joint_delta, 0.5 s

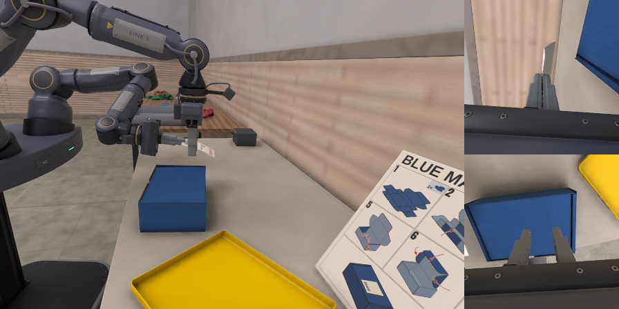R joints -9 54 -10 52 -12 75 3, 635 -200 196, 0 0 -100, 4 -100 0, 30. L joints 2 81 41 105 12 -97 -149, 579 -23 163, 99 7 -12, -12 -1 -99, 0. Torso joints 548. Base. Camera 701 -827 397, 5 95 -32, 100 -4 6

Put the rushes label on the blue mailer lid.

L301584481353600463529500 B500500500
